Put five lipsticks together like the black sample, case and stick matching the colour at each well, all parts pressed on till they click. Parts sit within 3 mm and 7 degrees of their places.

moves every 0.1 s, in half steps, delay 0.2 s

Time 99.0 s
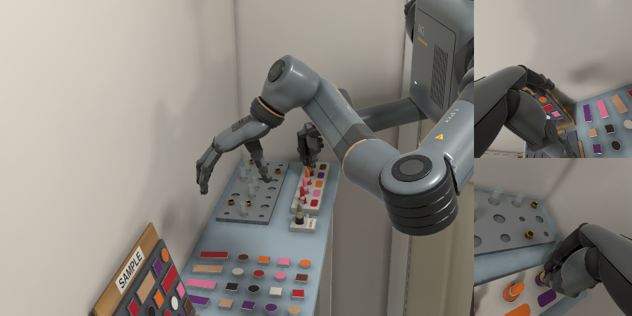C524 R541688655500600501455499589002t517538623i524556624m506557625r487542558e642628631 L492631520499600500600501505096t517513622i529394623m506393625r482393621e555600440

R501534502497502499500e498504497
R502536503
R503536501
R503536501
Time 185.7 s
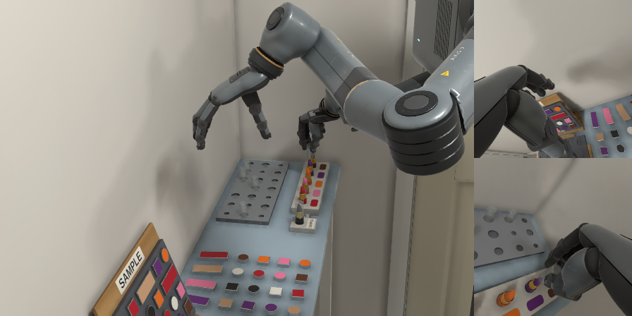C524 R541676654496600508456491589010t514537622i525561625m506564625r486543557e641607630 L492609521500600500600500505096t517513622i529394623m506393625r482393621e555578440

R500504500
R500522500
R498538501
R497538499e489506502
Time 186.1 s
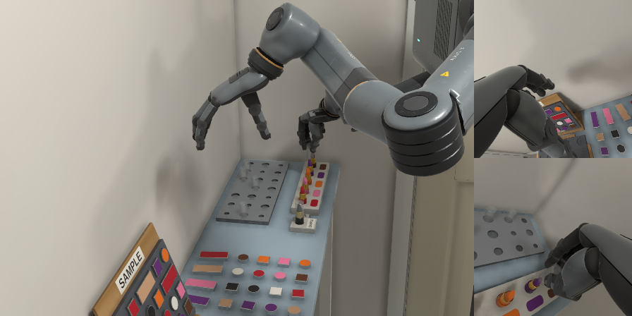C524 R541676654496600508456491589010t514537622i525561625m506564625r486543557e641607630 L492609520500600500600500505096t517513622i529394623m506393625r482393621e555578440

R499528498
R500524500
R500526500
R501522502
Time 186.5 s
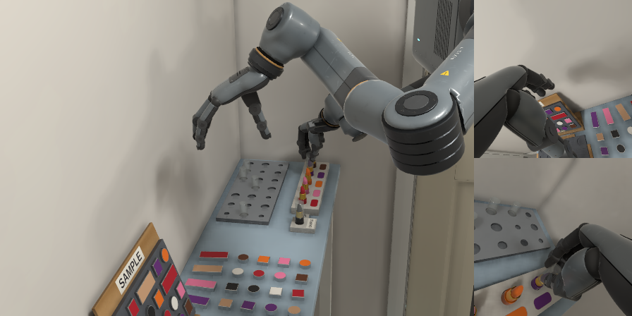C524 R541683654496600508456491589010t514537622i525561625m506564625r486543557e639609630 L492609521500600500600500505096t517513622i529394623m506393625r482393621e555577440

R503518501
R504524502
R504528502
R504530502
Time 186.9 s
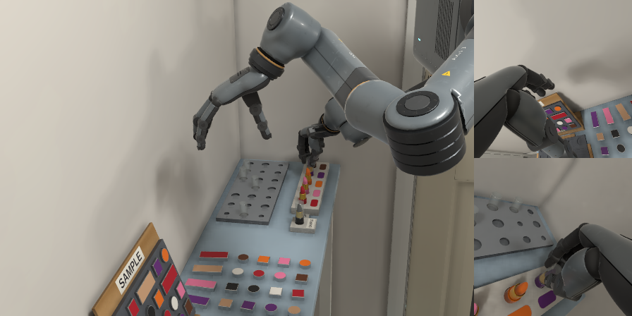C524 R541686654495600508456490589010t514537622i525561625m506564625r486543557e638610629 L492609520499600500600501505096t517513622i529394623m506393625r482393621e555577440

R505532504
R505532504
hold
hold
R502512503
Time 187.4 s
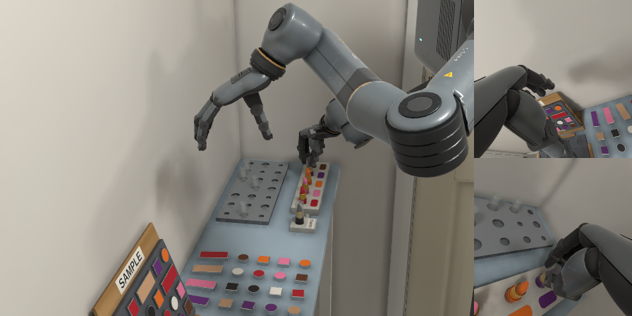C524 R541687654494599509456489589009t514537622i525561624m506564624r486543557e638610628 L493609520499600500600501505096t517513622i529394623m506393625r482393621e555577440

R500496504
R498488504
R499484503
R502486499
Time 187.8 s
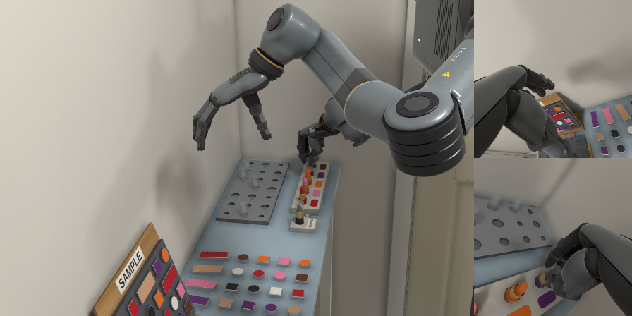C524 R540686654496600508456491589010t514537622i525561625m506564625r486543557e638610628 L492609521500600500600500505096t517513622i529394623m506393625r482393621e555578440

hold
hold
hold
hold
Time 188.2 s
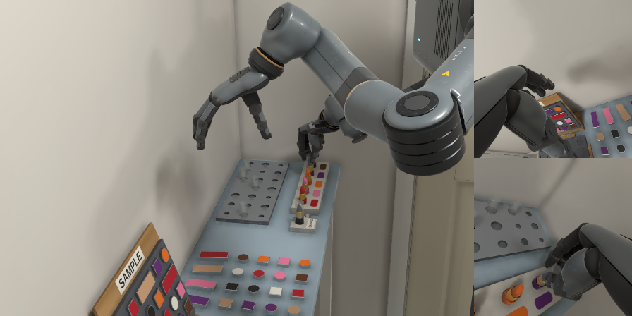C524 R541684654496600508456491589010t514537622i525561625m506564625r486543557e639609629 L492609520499600500600501505096t517513622i529394623m506393625r482393621e555577440

hold
R500484500
R499466498e507490512
R502460499
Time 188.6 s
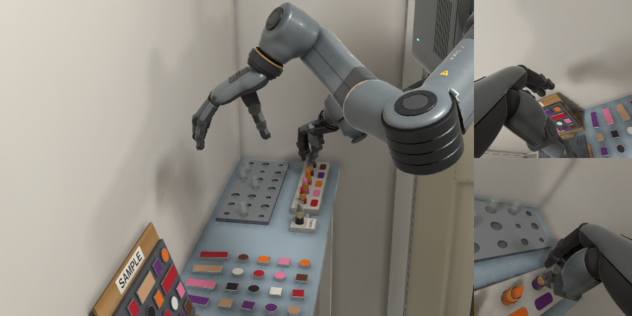C524 R540684654496600508456491589010t514537622i525561625m506564625r486543557e639609629 L492609521500600500600500505096t517513622i529394623m506393625r482393621e555577440

R502464503
R506472526
R513482550
R517500560
